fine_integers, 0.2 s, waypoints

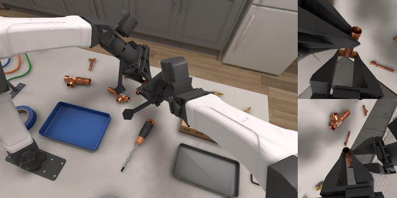R 367 37 116, 52 62 -59, 18 59 79, 14. L 418 35 112, 29 -56 -78, 4 82 -57, 38. Camera 58 -100 579, 52 17 -84, 33 -95 0
36716,3700,11581,5607,24154,11253,1398,41803,3478,11157,-681,27144,-8642,3763

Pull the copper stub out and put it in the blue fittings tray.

36096,4104,11708,5316,24748,10672,398,42557,3701,11164,-751,26878,-8372,2739
